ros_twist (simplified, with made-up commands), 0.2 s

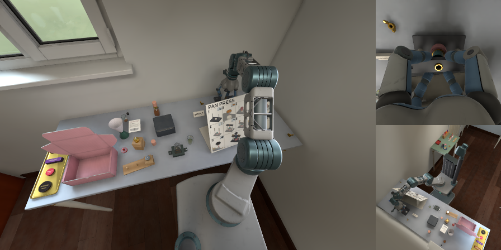R 679 -168 907, 0 2 -100, -62 -79 -2, 43, tips 0 -32 156, 32 0 156, 0 30 156, -30 0 156. Base. Head -6 54. Camera 11 156 1555, 58 -6 -81, -10 -100 0

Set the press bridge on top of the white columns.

twist: {linear: {x: 0.000, y: 0.000, z: -0.003}, angular: {x: -0.02, y: -0.01, z: 0.00}}
gripper: {position: 0.029}
thumb: {thumb_x: 0.000, thumb_y: 0.000, thumb_z: 0.000}
index: {index_x: 0.000, index_y: 0.000, index_z: 0.000}
middle: {middle_x: 0.000, middle_y: 0.000, middle_z: 0.000}
ring: {ring_x: -0.004, ring_y: -0.005, ring_z: -0.002}
cmd_vel: {linear: {x: 0.000, y: 0.000}, angular: {z: 0.00}}
head: {pan: 0.00, tilt: 0.00}
